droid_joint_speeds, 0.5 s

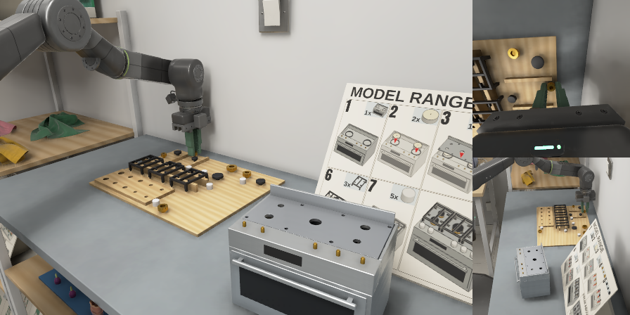R joints -4 79 25 0 75 -78, 815 -15 27, 0 0 -100, 99 -13 0, 16. Torso joints 482. Base. Camera 5 -650 393, 80 49 -36, 51 -86 -4

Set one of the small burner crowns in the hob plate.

[0.02, -0.20, 0.08, 0.00, 0.12, 0.02, 0.91, 0.000, 0.000, 0.000, 0.000]
